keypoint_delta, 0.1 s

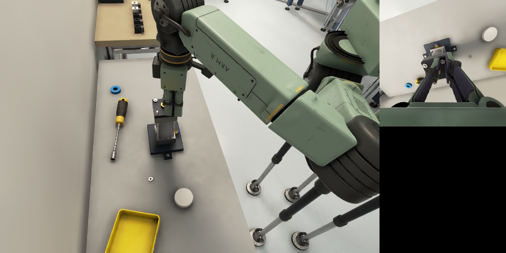R -6 420 397, 0 100 0, -7 0 -100, 12. Base. Camera 584, 6 78 62, 100 -8 0

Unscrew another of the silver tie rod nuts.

R500500500499500496503500506 B500500500
